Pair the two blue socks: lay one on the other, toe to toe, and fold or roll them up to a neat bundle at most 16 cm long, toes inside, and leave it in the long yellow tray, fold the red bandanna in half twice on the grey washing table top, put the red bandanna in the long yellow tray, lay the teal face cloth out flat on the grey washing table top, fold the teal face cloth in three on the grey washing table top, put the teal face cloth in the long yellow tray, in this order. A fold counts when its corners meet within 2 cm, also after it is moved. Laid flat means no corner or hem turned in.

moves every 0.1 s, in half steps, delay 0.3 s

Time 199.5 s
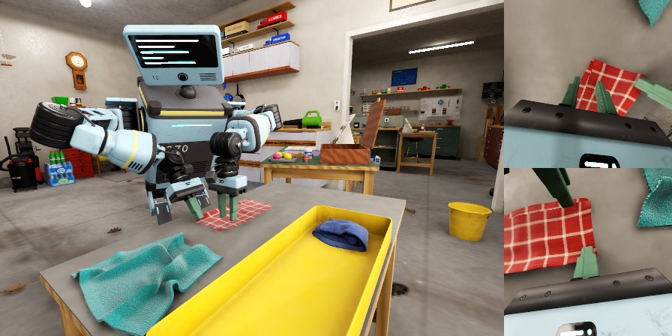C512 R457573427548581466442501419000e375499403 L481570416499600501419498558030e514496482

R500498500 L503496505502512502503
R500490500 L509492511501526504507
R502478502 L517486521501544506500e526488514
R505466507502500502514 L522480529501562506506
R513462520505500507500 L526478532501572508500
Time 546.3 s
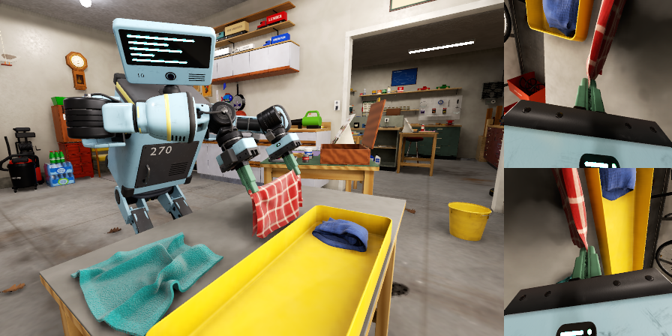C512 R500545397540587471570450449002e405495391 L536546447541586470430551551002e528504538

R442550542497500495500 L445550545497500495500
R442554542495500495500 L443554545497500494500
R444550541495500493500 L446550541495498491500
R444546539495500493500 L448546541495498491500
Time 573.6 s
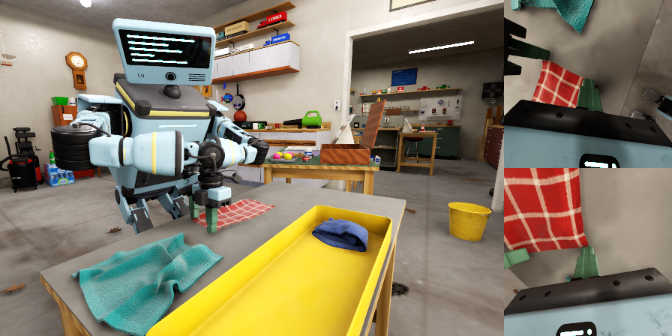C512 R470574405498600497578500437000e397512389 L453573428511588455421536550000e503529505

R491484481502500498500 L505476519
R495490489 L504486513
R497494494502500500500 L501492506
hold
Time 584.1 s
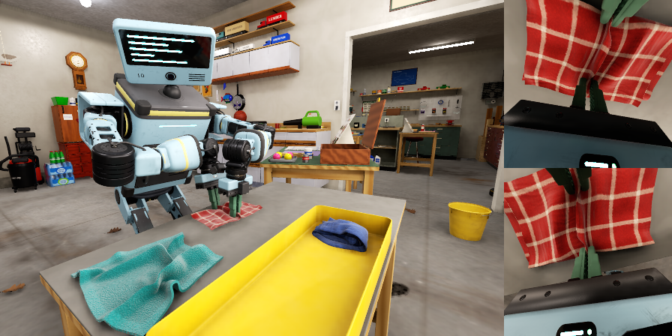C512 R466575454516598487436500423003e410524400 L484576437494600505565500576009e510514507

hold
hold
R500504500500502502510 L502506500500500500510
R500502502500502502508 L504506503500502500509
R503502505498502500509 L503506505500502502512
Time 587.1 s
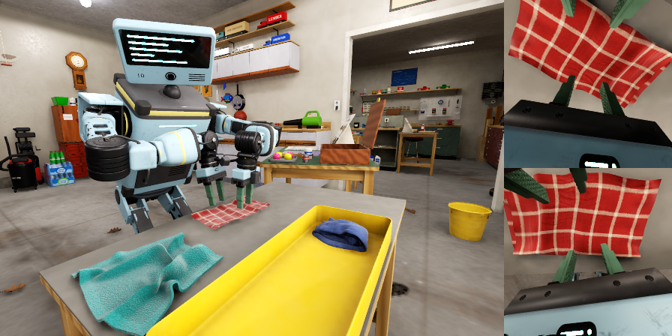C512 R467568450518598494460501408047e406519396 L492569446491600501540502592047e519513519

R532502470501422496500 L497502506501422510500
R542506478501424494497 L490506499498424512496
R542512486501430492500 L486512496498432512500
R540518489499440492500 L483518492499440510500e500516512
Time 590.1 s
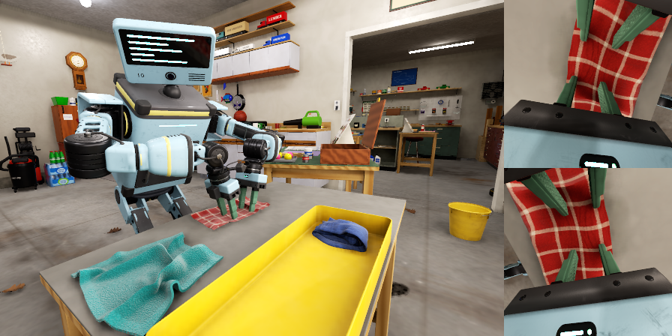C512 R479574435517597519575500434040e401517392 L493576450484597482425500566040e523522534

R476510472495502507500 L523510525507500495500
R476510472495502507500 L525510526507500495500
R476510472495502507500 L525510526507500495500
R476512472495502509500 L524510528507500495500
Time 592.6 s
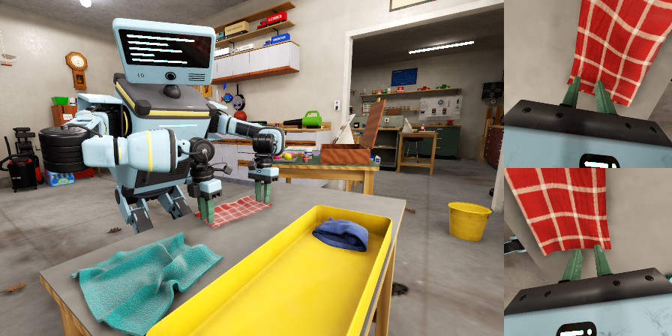C512 R464572422504600505574500433020e392512387 L508573464496600496426500567021e526517542

R494498529495502505500 L509500493503502496500
R499502522497502504495 L505502495502500498495
R502504514 L503504496502500498500
R503504506500500500500 L500504498
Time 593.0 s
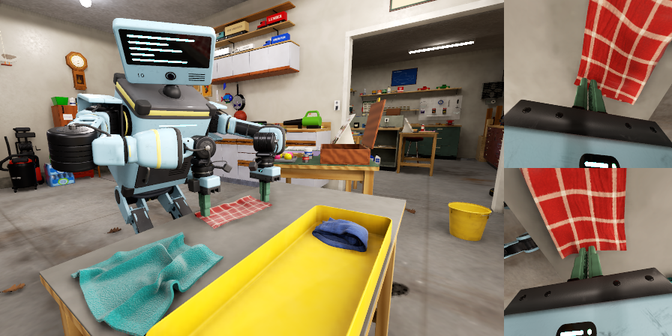C512 R461571430500600501572501431002e395512389 L510572462499600500428499569003e526515538

R504502503
hold
hold
hold
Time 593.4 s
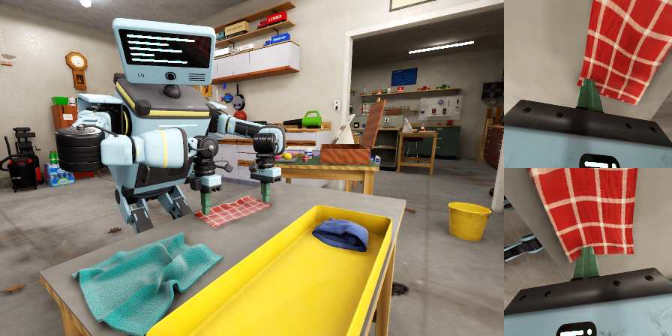C512 R461571433498600500571501430000e398513390 L511572461501600501428499569000e525515536

R500502500 L502502500503500506500
R500504502 L502504498508500515500
R499508504 L503508496513500524500
R501512504 L503510494514500528500
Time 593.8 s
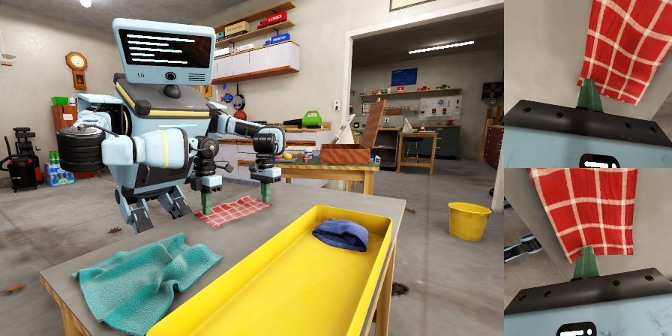C512 R461571433499600500571501430000e398513390 L511573462501600501428499569000e525515536

R500514502 L503512494513500524500
R500514502 L501512496508500515500
R500510502 L500508498503500506500
R500508502 L500506500
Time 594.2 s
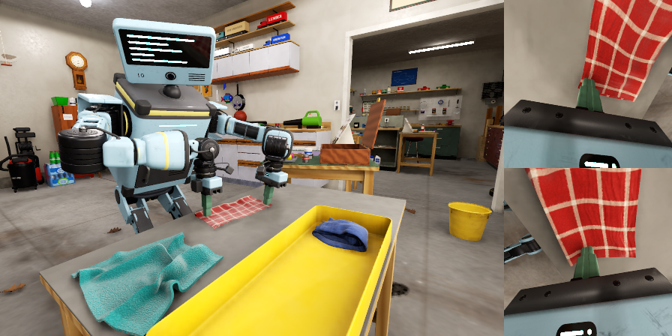C512 R461573434499600500571501430000e399514391 L512574461482598511430480568000e524517532

hold
hold
hold
R498506498
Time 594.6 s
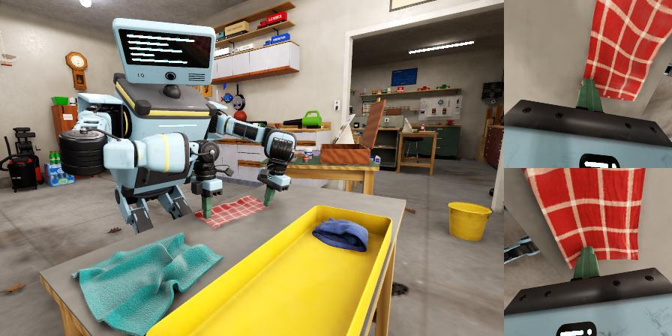C512 R461575434499600500571501430000e399515391 L512576460478597513431475568000e523518530

R493506495 L500506500
R489504490
R486506486
R484506484 L500508502
R482506483
R488506486 L500506500
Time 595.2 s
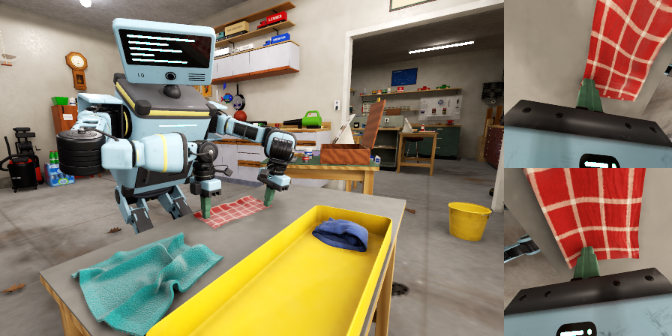C512 R460575433499600500571500430000e397515390 L512576460478597513431475568000e523518530

R495506495 L500506500502500500500
R502506502
R505506507 L500508502
R507506507
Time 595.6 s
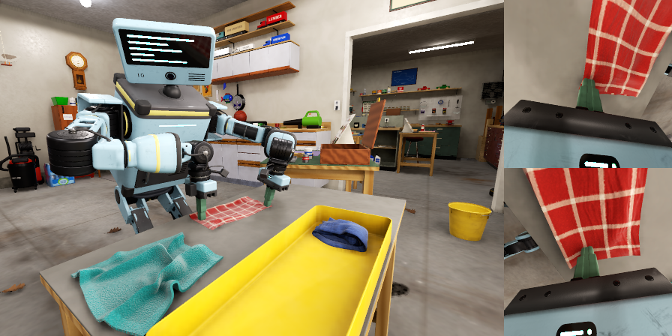C512 R458575430499600500571500430000e394515389 L512576460478597513431475568000e523518530

R505506505
hold
hold
hold
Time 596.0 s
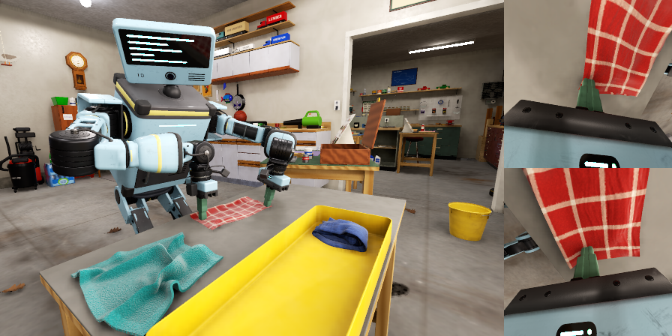C512 R458575431499600499571500430000e395515389 L512576460478597513431475568000e522518530

R500500500 L500502500
R502492502 L502494502
R507480509501504496500 L504484503498508500500
R513472520499508492500 L505474505494520499500
R525472538500516486500 L509476507490540501500
R537474554501524482500 L515482510486556500500
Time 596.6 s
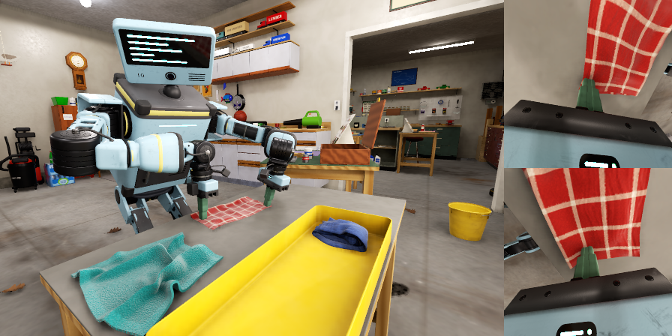C512 R459574431498600500571501430000e395515389 L512575461478597514431474567000e523518530

R544476563501528478500 L519486511484566498500
R545478567500530474500 L519488511484570498500
R547482567502530474500e547506527 L514492512484570498500e511486522
R548488563503528478500 L512496512486566498500
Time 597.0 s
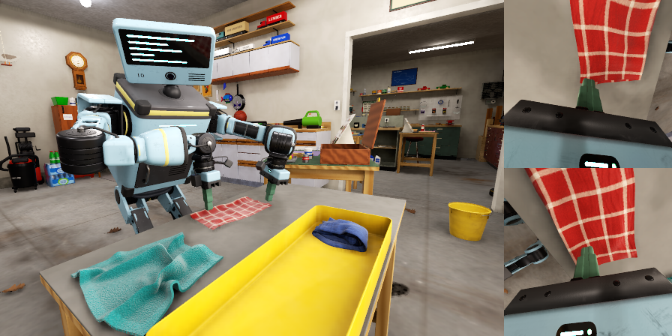C512 R464568439508600499562494422000e400514391 L514571462481597512452480586000e524516532

R550498562505528480500 L507502511488562500500
R548506559506528483500 L500508512492558501500
R549510557506528483500 L496510512492554501500
R549512555506528483500 L496512512492552501500
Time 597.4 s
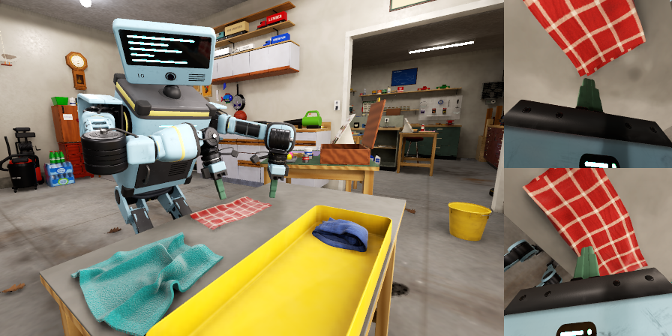C512 R474564453526597497542486410000e410516397 L517569465489599509501491600000e526513536

R547512553506526483500 L496512512494550501500
R543510551508522485500e532518545 L497510510494546499500
R533506537506516489500 L497508506494534499500
R519504523503512492500 L497506504496520499500
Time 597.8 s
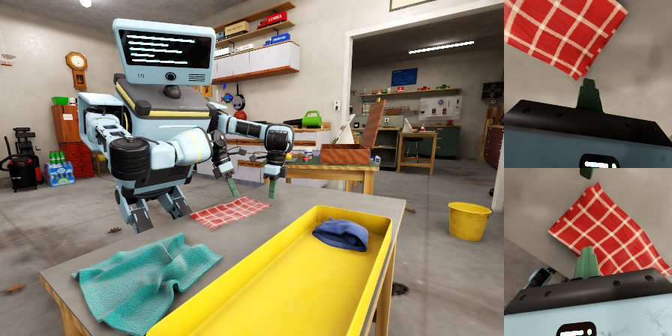C512 R485566466537593495520486403000e419522407 L517571467491599506542498591000e527514540

R509504511 L498504502500510500500
R506502503 L500500500500504500500
R502500500500500500500 L500500500500502500500
hold
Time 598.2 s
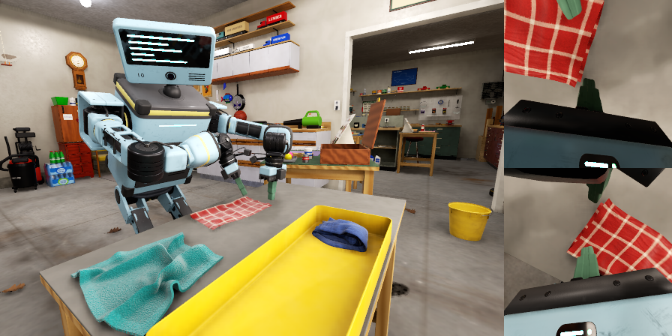C512 R492568475544590493505489401000e424525415 L516572469493600505564501577000e527515542

hold
hold
R502504500 L498502500
R508506503 L496504499
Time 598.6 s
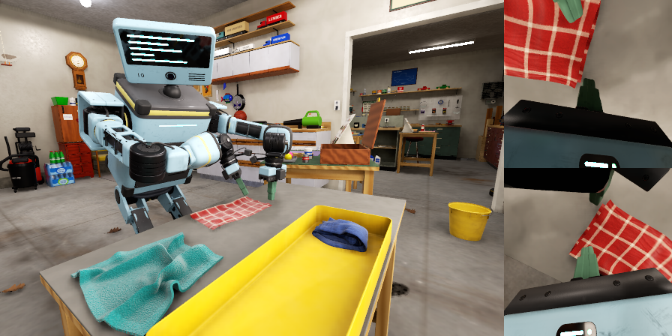C512 R492568475544589493504490401000e425526416 L516572469493600505566501575000e527515542

R513510506 L494510497
R515514508 L492512497
R515516508 L492514497
R512516504 L494512497
R508514503 L498510498
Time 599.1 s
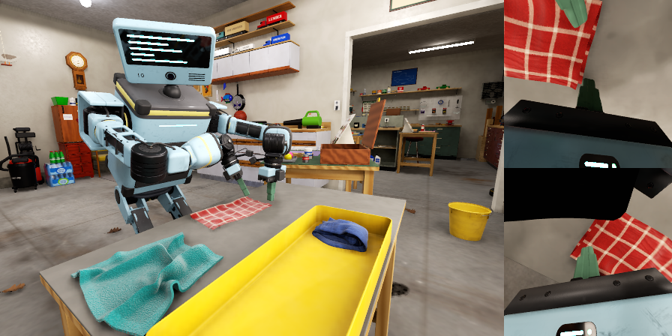C512 R494569476544589493505490401000e426526417 L515573468493600505566501575000e527515542

R504512501 L500508498
R502508500 L500506500
R500506500 L500506500
hold
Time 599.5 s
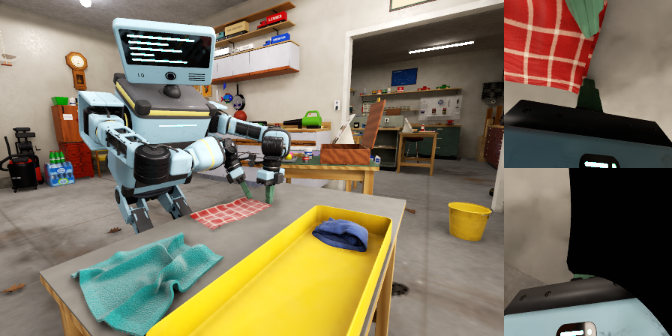C512 R496573477544589493505490401000e427528419 L514576468493600505566501575000e526517541

hold
R500504500
hold
hold
R500506500
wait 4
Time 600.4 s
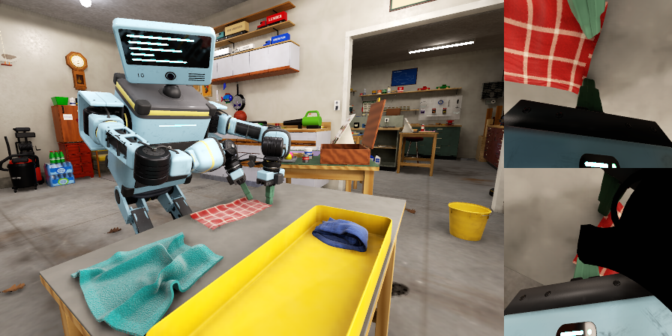C512 R497574477545589493505490401000e426528419 L514576468493600505566501575000e526517541

hold
R497504504 L500504500
R495504505
R493506509
R493506509
R490508511
R490508511
R491508509
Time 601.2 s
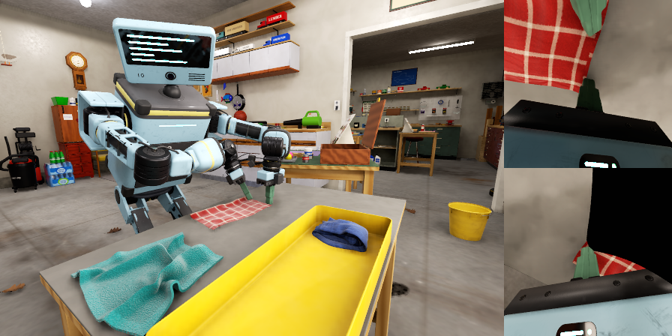C512 R496574478545589493504490401000e426529420 L514576468493600505566501575000e526517541

R493510507
hold
hold
hold
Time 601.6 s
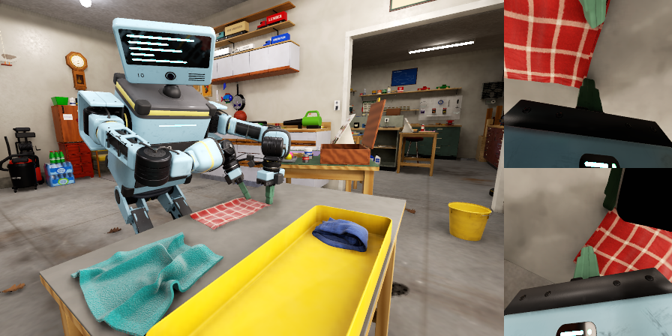C512 R494574480545589493504490401000e426529420 L514576468493600505566501575000e526517541

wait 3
R498506502 L502502500
R496502501 L502500502
R494494499 L503496505
R491484495502500502510 L505488505500500502510
R483476490502506502507 L504480503500500502507
R472472484503514505507 L497476495502500502515
